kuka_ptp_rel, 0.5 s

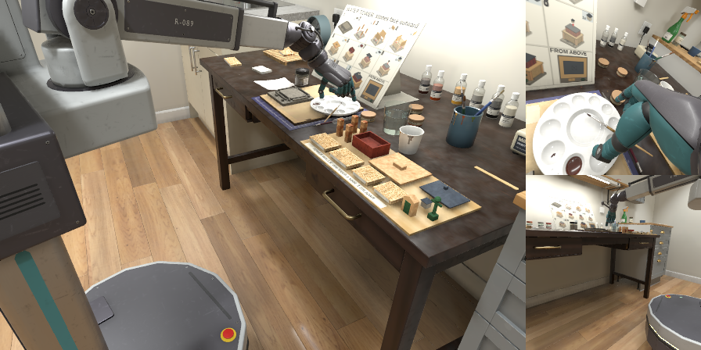R joints -2 76 145 -36 -53 87, 761 -44 823, 22 11 -97, 45 -89 0, 59, tips 15 -6 122, 16 100 120, 6 36 87, -9 32 78, -18 32 70. Torso joints 667. Base. Camera -150 -777 1267, 53 65 -54, 77 -64 -2

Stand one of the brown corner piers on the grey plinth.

PTP_REL {A1 3.90, A2 0.09, A3 -35.3, A4 4.69, A5 6.12, A6 -17.21}
GRIP(31.9)
SET_thumb({thumb_x 0.0, thumb_y 15.1, thumb_z -0.4})
SET_index({index_x 0.1, index_y -15.2, index_z 1.9})
